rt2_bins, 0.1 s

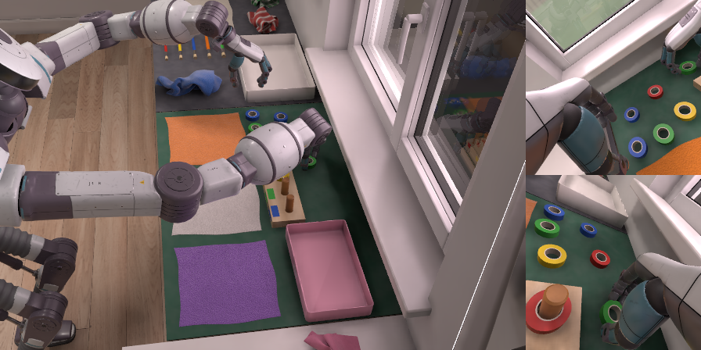R 948 220 21, 0 0 -100, 35 94 -1, 40, tips 22 27 153, 30 87 154, 6 88 155. L 768 461 147, -1 0 -100, -99 -12 1, 62, tips 21 -16 153, 30 -99 155, 5 -99 155. Base. Camera 675 -1175 1287, 7 72 -69, 100 -6 4

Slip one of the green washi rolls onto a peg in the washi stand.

0 128 128 130 128 128 128 203 128 128 128 128 128 128 128 128 128 128 128 128 128 128 128 121 128 128 128 128 128 128 128 128 128 128 128 128
